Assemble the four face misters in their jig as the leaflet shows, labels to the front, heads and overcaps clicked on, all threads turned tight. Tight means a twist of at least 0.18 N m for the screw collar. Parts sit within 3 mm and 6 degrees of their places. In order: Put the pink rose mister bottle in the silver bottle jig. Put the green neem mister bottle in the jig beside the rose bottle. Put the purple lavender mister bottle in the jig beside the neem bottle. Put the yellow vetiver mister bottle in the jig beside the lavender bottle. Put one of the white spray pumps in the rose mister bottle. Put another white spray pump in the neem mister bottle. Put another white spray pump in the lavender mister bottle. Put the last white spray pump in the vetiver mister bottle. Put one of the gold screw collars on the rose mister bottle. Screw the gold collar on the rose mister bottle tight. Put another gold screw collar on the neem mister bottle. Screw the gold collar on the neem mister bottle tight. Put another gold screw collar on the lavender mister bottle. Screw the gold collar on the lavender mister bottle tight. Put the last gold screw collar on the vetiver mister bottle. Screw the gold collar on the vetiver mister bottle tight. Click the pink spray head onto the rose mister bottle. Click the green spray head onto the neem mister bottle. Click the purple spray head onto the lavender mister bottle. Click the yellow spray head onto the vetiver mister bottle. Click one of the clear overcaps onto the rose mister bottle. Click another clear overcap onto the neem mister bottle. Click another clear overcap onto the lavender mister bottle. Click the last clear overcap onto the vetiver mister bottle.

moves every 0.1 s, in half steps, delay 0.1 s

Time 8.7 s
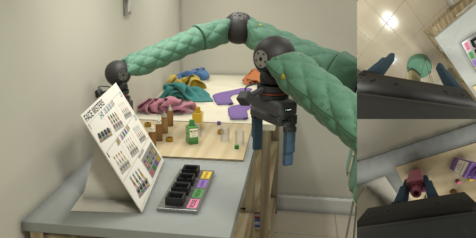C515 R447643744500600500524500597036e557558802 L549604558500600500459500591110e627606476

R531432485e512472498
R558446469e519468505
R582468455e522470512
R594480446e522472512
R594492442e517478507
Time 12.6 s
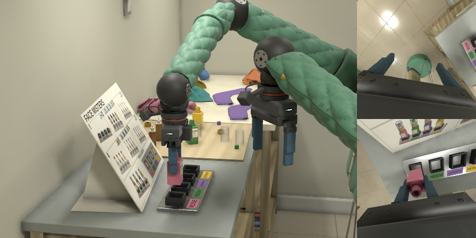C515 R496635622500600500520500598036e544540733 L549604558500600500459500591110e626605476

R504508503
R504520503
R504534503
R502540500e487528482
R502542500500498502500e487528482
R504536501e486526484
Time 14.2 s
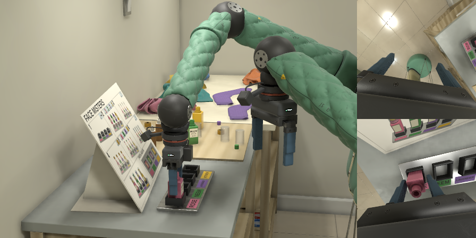C515 R496649622500600500519500598052e541546731 L549604558500600500459500591110e626605476

R504494501
R504478501
R502456502
R502434502e509482497
R503422507500502500500e514474500
R506416527500506500500e517468519
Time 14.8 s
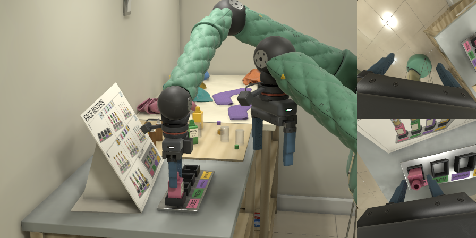C515 R496640622500600500519500598052e544540733 L549604558500600500459500591110e626605476

R505424554500510500506e520468542
R509442584500516500500e522470564
R510462603500520500500e524474577
R512480613500522500500e525480583
R512488613500524500500e525484581
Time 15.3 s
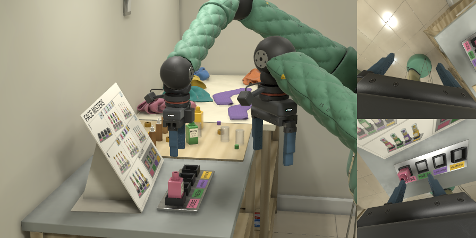C515 R498625641499600500532500595058e552530753 L549604558500600500459500591110e626605476

R514496614500524498500e528488579
R512496613500524498500e530490580
R512498613500524500500e532494580
R512500615500524500500e534496578
R514500616500524500500e536498577
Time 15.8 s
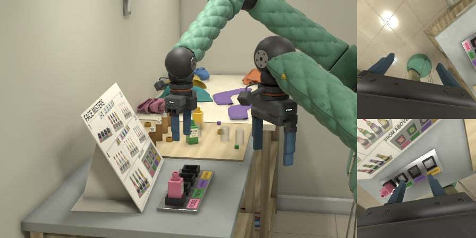C515 R501625670500600500551500586058e562526776 L549604558500600500459500591110e626606476

R514498616500524500500e538500575
R512498613502524500500e539502571
R512498613502524498500e539504569
R512500613500524498500e541506570
R512498615500524500500e547506571
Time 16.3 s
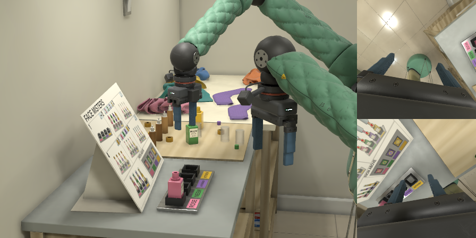C515 R504625700500600500569500572058e576525797 L549604558500600500459500591110e626606476

R514500614500524500500e541528582
R512500613500524500500e538548589
R511500617502524500500e542548588
R512500615502524500500e543558586
R514500614500524500500e546554578
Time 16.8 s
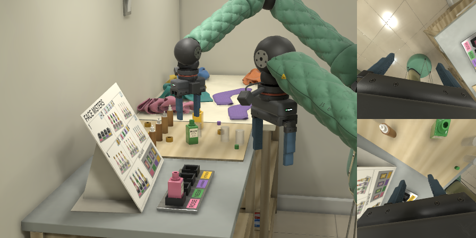C515 R506626729500600500583500556058e590535821 L549604558500600500459500591110e627606476

R512504611500524500500e547560574
R510504599502522500500e540562565
R510514589502520500500e534554552
R508522562500514498500e520532530
R506522537500510500500
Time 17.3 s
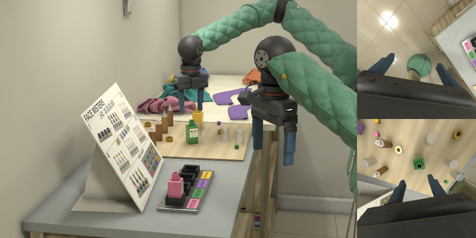C515 R509629755500600500592500539058e603548837 L549604558500600500459500591110e627606476

R504514515
hold
hold
hold
hold
hold
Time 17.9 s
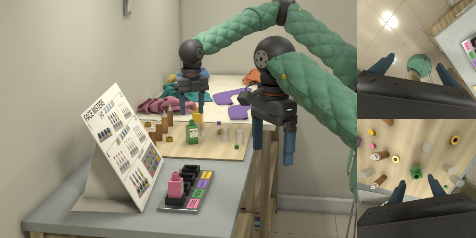C515 R509631758500600500593500536058e603549838 L549604558500600500459500591110e627606476

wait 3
R502516502500504500500e483524503
R502536502500506500500e478546511
R501560504
R501568504
R502560502
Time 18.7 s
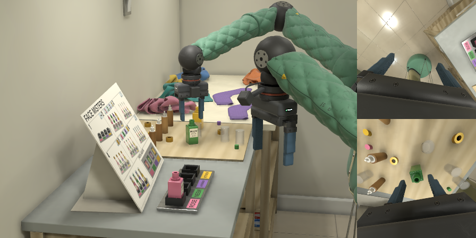C515 R509640758500600500594500533058e600557841 L549604558500600500459500591110e627606476

R504546501
R504528501
R504516501
R502506500
hold
